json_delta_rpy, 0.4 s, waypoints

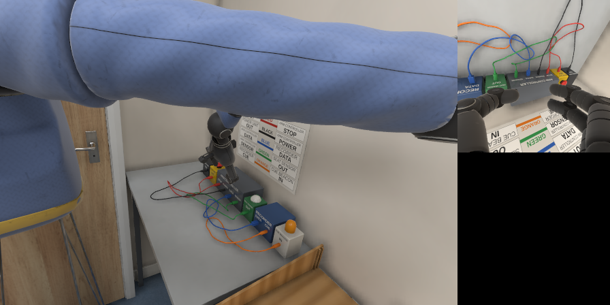R 635 -65 215, 44 38 -81, 4 89 44, 50, tips 0 -37 161, 15 36 163, -15 36 163. Base. Camera 103 -672 612, 62 69 -37, 76 -64 9

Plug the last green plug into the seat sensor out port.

{"arm": {"position": {"x": -6.7, "y": 25.2, "z": 55.7}, "rotation": {"roll": 9.9, "pitch": -10.6, "yaw": -1.1}, "grip": 0.44, "thumb": {"thumb_x": 0.0, "thumb_y": -8.0, "thumb_z": 12.0}, "index": {"index_x": 0.0, "index_y": 8.8, "index_z": 13.0}, "middle": {"middle_x": 0.0, "middle_y": 9.3, "middle_z": 13.0}}}
